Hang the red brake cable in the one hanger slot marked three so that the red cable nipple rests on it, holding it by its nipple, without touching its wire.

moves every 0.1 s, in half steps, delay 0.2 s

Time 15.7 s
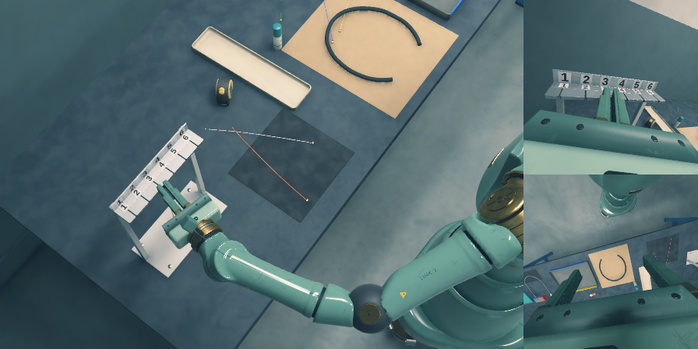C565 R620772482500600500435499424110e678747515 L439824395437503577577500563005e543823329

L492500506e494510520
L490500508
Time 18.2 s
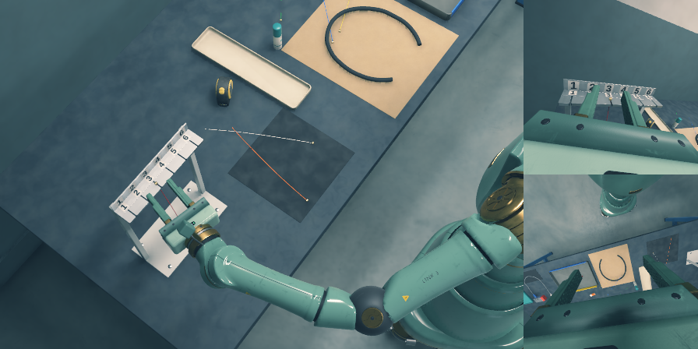C565 R620772482500600500435499424110e678747515 L439818389437503577578500563043e543823328

L507482468e508500488
L502488482e504494492
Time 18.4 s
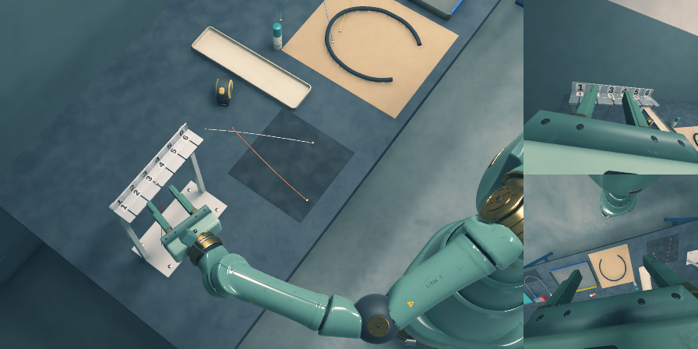C565 R620772482500600500435499424110e678747515 L441814384437503577577500563043e545822324

hold
hold
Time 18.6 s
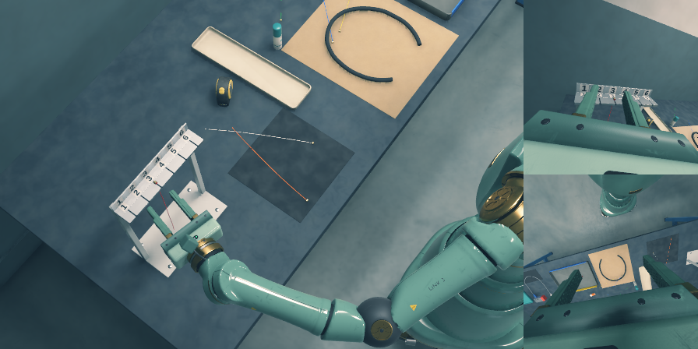C565 R620772482500600500435499424110e678747515 L441813381437503577578500563043e546822322

hold
L502500500
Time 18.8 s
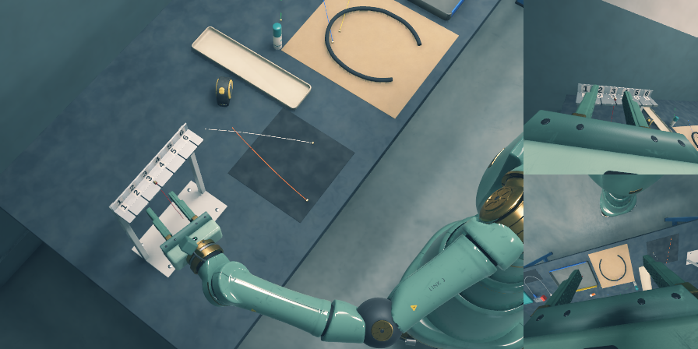C565 R620772482500600500435499424110e678747515 L441812380437503578578500563043e546821322

hold
hold
